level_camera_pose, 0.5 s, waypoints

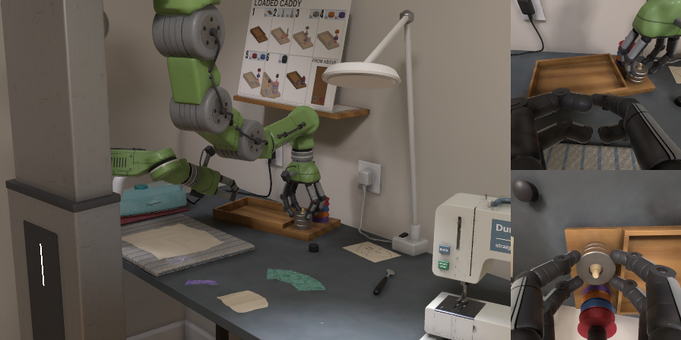R 129 600 1938, 3 100 3, -81 1 59, 35, tips 19 -25 146, 18 25 146, -18 25 146, -18 -25 146. L -62 536 1928, 68 44 58, 65 0 -76, 0, tips 0 0 146, 18 -11 108, -18 -11 108, -18 11 108. Base. Camera 665, 0 24 97, 100 0 0
R532650734503600503419501559035t500500500i500500500m500500500r500500500 L485634732568544558565500424000t500500500i500500500m500500500r500500500 B500500500

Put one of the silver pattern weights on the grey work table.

R532646734503600503419501559017t500510497i500484495m500488497r500512497
